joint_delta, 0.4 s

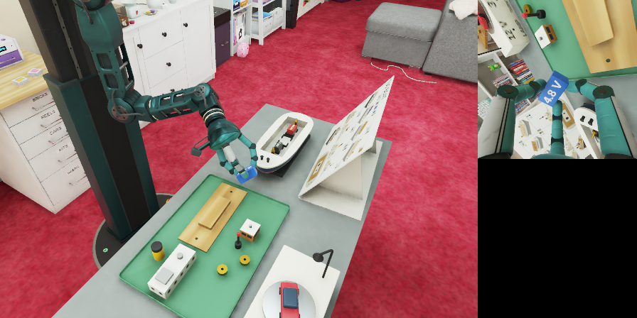R joints -31 -5 115 -61 -69 -88, 496 88 906, 67 3 -74, -52 74 -43, 36, tips 0 -30 153, 21 12 151, -22 12 151. Torso joints 700. Base. Camera 902 -424 1516, -48 58 -66, 76 65 1

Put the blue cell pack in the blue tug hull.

R335565475507436419485t500511496i492496496m507496497 B500500500
